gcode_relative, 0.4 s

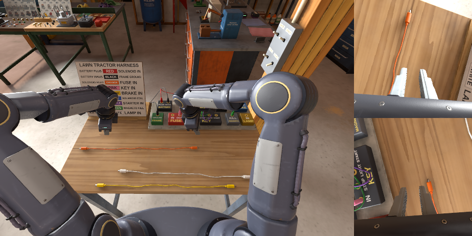R 487 -96 112, 3 -31 -95, -98 18 -9, 22. L 484 326 113, 5 30 -95, 98 17 10, 22. Base. Head 0 49. Camera 52 1 692, 66 0 -75, 0 -100 0

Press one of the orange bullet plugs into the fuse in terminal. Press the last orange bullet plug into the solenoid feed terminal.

T1 G91 G1 X-27.8 Y36.5 Z-21.7 A-7.5 B5.1 C6.6 S22.3
T2 G91 G1 X-26.3 Y81.6 Z-21.5 A7.4 B5.8 C-7.5 S22.3
